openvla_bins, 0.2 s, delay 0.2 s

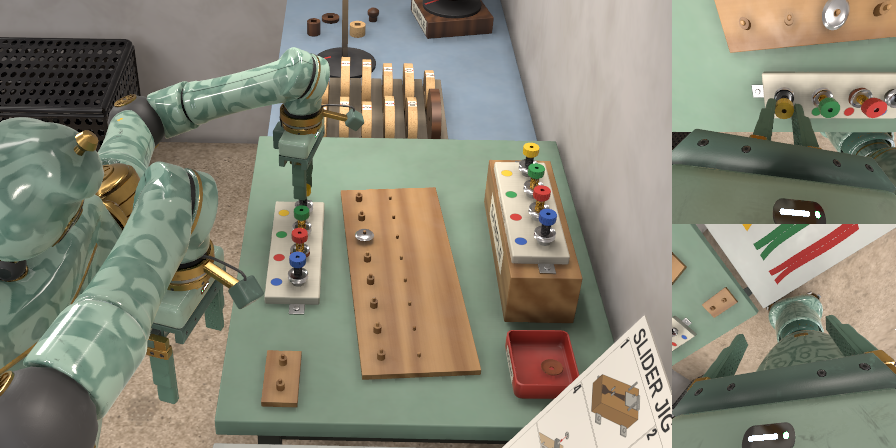R -162 146 1095, -1 79 61, -32 57 -75, 110. L -55 -62 1630, -1 79 61, -25 59 -77, 24. Base. Camera 1014, 1 -79 -61

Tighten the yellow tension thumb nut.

128 128 128 128 128 128 255 128 128 128 129 196 180 23 128 128 128
